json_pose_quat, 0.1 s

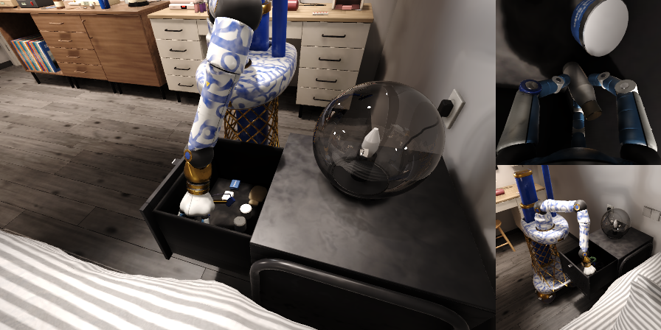R 581 78 57, 41 0 -91, 91 -1 41, 32, tips 0 -23 146, 21 13 146, -21 13 146. Camera 889 367 668, -70 -27 -66, -32 95 -5
{"arm": {"position": [0.581, 0.078, 0.057], "rotation": [0.149, 0.695, 0.687, 0.151], "gripper": 0.032, "thumb": [0.000, -0.023, 0.146], "index": [0.021, 0.013, 0.146], "middle": [-0.021, 0.013, 0.146]}}

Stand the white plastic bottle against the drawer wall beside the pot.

{"arm": {"position": [0.581, 0.078, 0.055], "gripper": 0.034, "thumb": [0.000, -0.024, 0.146], "index": [0.022, 0.013, 0.146], "middle": [-0.022, 0.012, 0.146]}}
